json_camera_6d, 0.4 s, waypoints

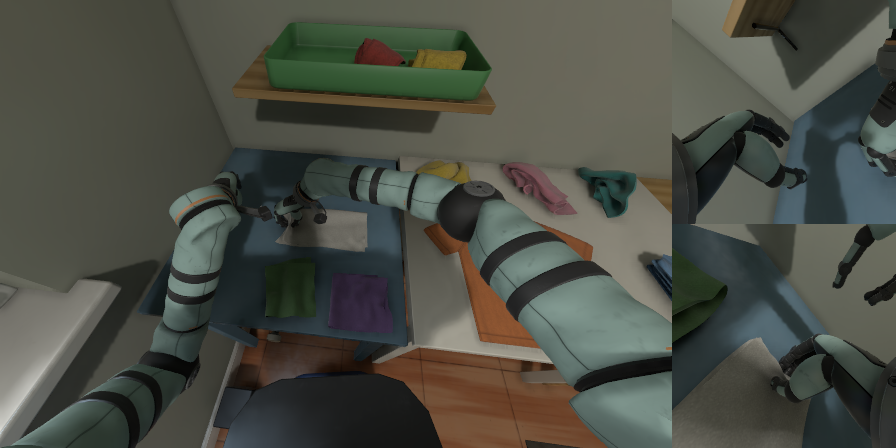R -126 2 627, -1 57 82, -100 -6 3, 6, tips 14 33 102, 18 50 103, 4 53 104. L -227 -63 523, -12 24 96, 28 94 -20, 44, tips 12 -11 105, 18 -68 105, 3 -68 106. Base. Head -3 41. Camera 1265, 1 -58 -82
{"right": {"position": [-0.126, 0.002, 0.627], "rotation": [-0.067, 0.821, -0.566, -0.998, -0.059, 0.032], "gripper": 0.006, "thumb": [0.014, 0.033, 0.102], "index": [0.018, 0.050, 0.103], "middle": [0.004, 0.053, 0.104]}, "left": {"position": [-0.227, -0.063, 0.523], "rotation": [0.951, -0.249, 0.182, 0.284, 0.937, -0.202], "gripper": 0.044, "thumb": [0.012, -0.011, 0.105], "index": [0.018, -0.068, 0.105], "middle": [0.003, -0.068, 0.106]}, "base": [0.000, 0.000, 0.000], "head": [-0.049, 0.719]}

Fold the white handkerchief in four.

{"right": {"position": [-0.130, 0.003, 0.629], "rotation": [-0.067, 0.821, -0.566, -0.998, -0.060, 0.032], "gripper": 0.000, "thumb": [0.015, 0.046, 0.097], "index": [0.017, 0.042, 0.101], "middle": [0.004, 0.048, 0.102]}, "left": {"position": [-0.227, -0.063, 0.524], "rotation": [0.951, -0.250, 0.182, 0.285, 0.937, -0.202], "gripper": 0.044, "thumb": [0.012, -0.012, 0.105], "index": [0.018, -0.068, 0.105], "middle": [0.003, -0.068, 0.106]}, "base": [0.000, 0.000, 0.000], "head": [-0.049, 0.719]}
